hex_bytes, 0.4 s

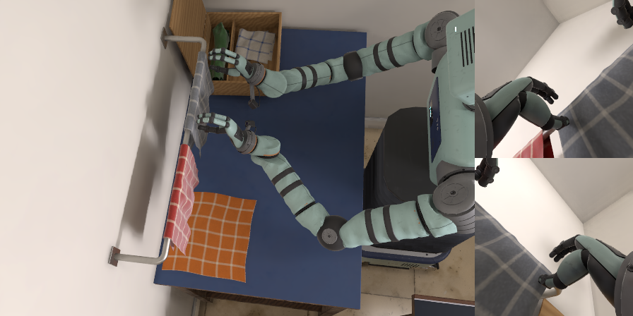R -159 1007 706, -99 -11 13, 11 -99 -1, 38, tips 13 14 104, 18 64 105, 4 65 105. L -183 1004 517, -98 -12 12, -12 99 2, 38, tips 12 -14 105, 18 -65 105, 3 -65 105. Base. Camera 1364, -8 92 38, 100 9 0

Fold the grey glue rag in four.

7EB7F08E66EE80B7FD8688008008008008008008008008007FA8168E08F0801801878800800800800800800800800800800800800
